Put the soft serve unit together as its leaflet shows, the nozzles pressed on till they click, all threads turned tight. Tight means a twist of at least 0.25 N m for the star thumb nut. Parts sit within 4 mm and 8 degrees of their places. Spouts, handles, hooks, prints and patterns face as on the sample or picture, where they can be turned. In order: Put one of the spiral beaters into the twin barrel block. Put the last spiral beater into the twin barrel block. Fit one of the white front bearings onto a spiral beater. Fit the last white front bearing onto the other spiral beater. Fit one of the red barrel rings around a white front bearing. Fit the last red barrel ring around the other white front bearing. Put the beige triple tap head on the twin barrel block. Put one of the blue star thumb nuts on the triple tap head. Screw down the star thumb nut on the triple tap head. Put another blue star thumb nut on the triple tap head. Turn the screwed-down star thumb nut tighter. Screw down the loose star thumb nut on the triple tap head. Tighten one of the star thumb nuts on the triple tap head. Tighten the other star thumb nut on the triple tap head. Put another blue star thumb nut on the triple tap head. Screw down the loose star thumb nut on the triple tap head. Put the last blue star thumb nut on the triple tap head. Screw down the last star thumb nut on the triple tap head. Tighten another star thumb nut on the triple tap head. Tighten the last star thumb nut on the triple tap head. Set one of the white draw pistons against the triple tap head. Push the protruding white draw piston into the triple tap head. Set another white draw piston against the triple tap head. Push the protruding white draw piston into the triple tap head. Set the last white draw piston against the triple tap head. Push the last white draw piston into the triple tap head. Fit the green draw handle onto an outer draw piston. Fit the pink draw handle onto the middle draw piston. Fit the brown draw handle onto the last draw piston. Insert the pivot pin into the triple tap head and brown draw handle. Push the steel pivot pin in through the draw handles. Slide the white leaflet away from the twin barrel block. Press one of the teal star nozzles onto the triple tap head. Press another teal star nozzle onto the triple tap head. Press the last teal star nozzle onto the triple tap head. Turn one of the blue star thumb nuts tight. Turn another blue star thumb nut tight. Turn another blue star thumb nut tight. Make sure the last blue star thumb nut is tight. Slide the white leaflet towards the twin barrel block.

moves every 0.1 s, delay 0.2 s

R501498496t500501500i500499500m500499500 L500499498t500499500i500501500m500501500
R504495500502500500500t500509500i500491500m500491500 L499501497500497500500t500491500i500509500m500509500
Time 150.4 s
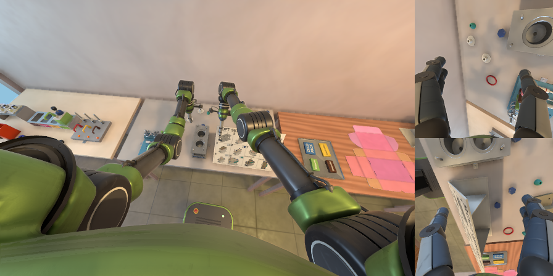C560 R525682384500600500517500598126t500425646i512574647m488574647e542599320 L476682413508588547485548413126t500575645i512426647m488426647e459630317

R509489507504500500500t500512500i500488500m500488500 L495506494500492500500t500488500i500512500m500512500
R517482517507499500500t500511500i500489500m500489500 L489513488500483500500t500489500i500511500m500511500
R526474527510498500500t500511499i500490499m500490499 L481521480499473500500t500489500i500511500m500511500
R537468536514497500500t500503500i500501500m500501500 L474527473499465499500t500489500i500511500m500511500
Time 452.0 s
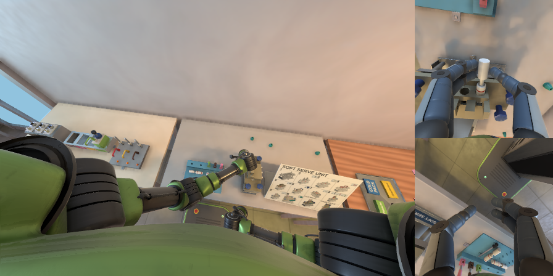C559 R542736256500600500418500443026t500478645i512521647m488521646e601642221 L556722331500600500514500599024t500520644i512480646m488479646e479648273

L497499500
L492499501
L485499502t500501500
L478499502
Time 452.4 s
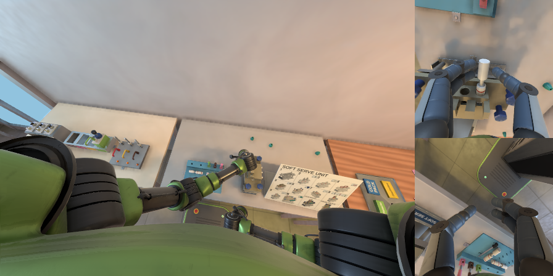C559 R542736256500600500418500443026t500478645i512521647m488521646e600642221 L556722331500600500515500599029t500523645i512477646m488477647e479648273

L474499501500502500500
L478498498500506500500
L483499494500511500500
L488499489501516500500
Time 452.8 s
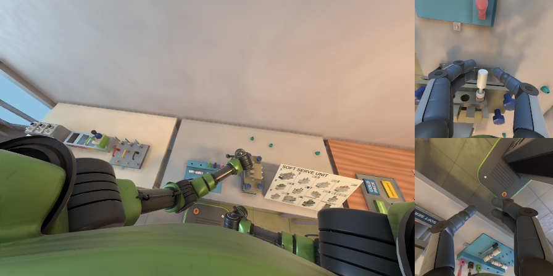C559 R542736256500600500418500443026t500478645i512521647m488521646e600642221 L549722332500600500516500599030t500524645i512477646m488477647e474650271

L491500486501520500500
L493500486501519500500
L495500489500515500500
L497499493
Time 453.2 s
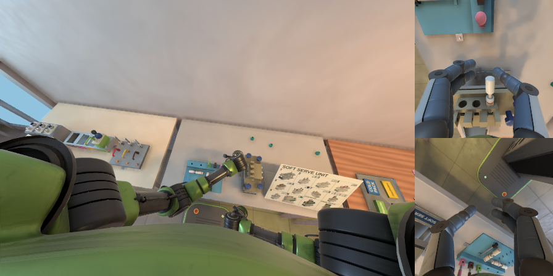C559 R542736256500600500418500443026t500478645i512521647m488521646e601642221 L546722329500600500532500595030t500524645i512477646m488477647e468652268

hold
L498500498
hold
hold
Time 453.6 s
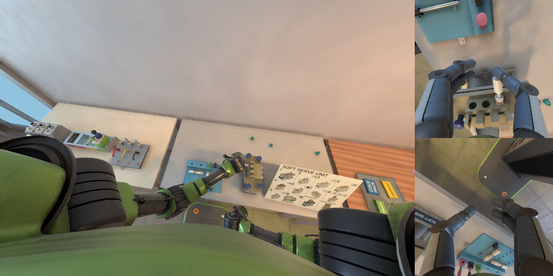C559 R542736256500600500418500443026t500478645i512521647m488521646e601642221 L545722327500600500542500591030t500524645i512477646m488477647e465653266

hold
L500499499
L503499499
L505499498
L506499498
L506499498
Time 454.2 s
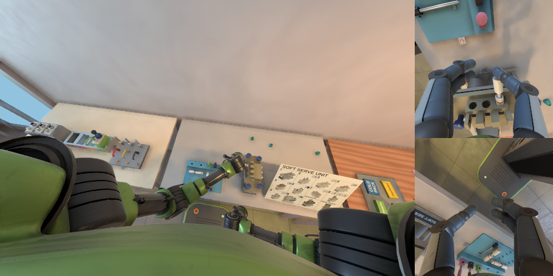C559 R542736256500600500418500443026t500478645i512521647m488521646e601642221 L546722327500600500542500591030t500524645i512477646m488477647e465653266

L507499498
L508499498
L509498497
L511498497500501499500t500501501
